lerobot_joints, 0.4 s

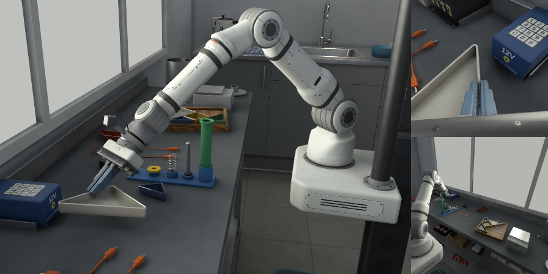R joints -40 43 88 89 13 79, 616 537 77, 42 65 -64, 84 -54 1, 3. Torso joints 444. Base. Camera 151 1356 546, 22 -91 -34, -97 -24 2
{"j1.pos": -40.4, "j2.pos": 42.8, "j3.pos": 87.7, "j4.pos": 89.3, "j5.pos": 12.7, "j6.pos": 79.2, "grip.pos": 3, "t1.pos": 443.7, "forward.pos": 0.0, "left.pos": 0.0, "turn_left.pos": 0.0}

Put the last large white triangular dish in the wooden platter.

{"j1.pos": -40.1, "j2.pos": 31.4, "j3.pos": 95.7, "j4.pos": 89.7, "j5.pos": 2.5, "j6.pos": 88.9, "grip.pos": 0, "t1.pos": 443.7, "forward.pos": 0.2, "left.pos": 0.0, "turn_left.pos": 0.0}
